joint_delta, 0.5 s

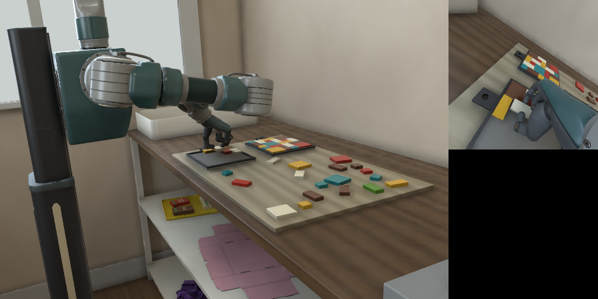R joints 78 4 -97 108 39 -89 109, 437 187 37, 0 14 -99, 100 0 0, 11, tips 18 29 107, 18 64 108, 7 45 63, -10 43 56, -22 41 51. Torso joints 647. Base. Camera -97 -1101 400, 38 89 -25, 91 -41 -7

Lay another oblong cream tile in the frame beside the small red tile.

R487501494490484515502489t500509496i502491496m500500500r500500500l500500500 B500500500
